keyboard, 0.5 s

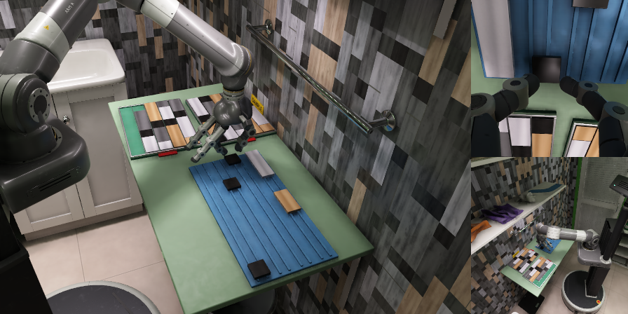R 12 753 1010, 0 100 0, -92 -1 -40, 24, tips 0 -25 175, 30 125 157, 0 23 178, -30 125 156. Base. Camera 818, 2 62 79, 100 -3 0

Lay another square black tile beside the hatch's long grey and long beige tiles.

> f4 s1 ring 0 0 -1
